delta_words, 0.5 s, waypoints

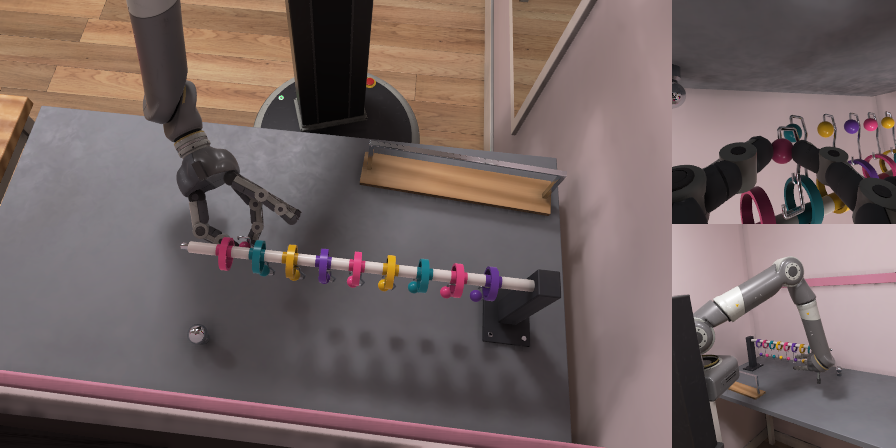R -175 856 323, 45 42 -79, 89 -15 43, 14, tips 0 -21 176, 30 106 171, 0 16 178, -30 99 175. Base. Camera 1784, 0 92 38, 100 0 0

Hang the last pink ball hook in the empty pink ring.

R left 1 near 15 cw 2 close 14t500510496i500503498m500485494r500500500 B500500500
